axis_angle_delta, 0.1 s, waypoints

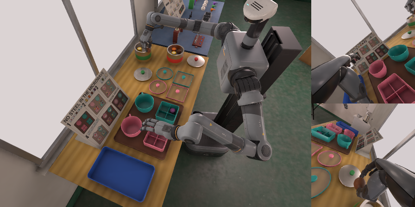R 616 -293 182, -6 6 -100, 57 82 1, 15, tips 16 24 123, 25 66 124, 6 45 64, -13 42 56. L 472 420 239, 25 -9 -96, -91 32 -27, 96, tips 17 37 107, 32 -130 106, 6 -131 108, -21 -131 103. Base. Camera 449 772 1026, 6 -55 -83, -100 -9 -1

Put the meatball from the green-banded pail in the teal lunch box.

right position: -3.4 9.3 -0.1; rotation: 0.14 0.00 0.99 11.4; gripper: 0.0; thumb: 0.2 1.1 -0.2; index: -0.1 -1.0 -0.3; middle: 0.0 0.0 0.0; ring: 0.0 0.0 0.0
left rotation: -0.71 0.62 -0.33 0.7; thumb: 0.0 -0.1 0.1; index: 0.1 -0.1 0.0; middle: 0.0 0.1 0.1; ring: 0.0 0.1 0.0
base: 0.0 0.0 0.0
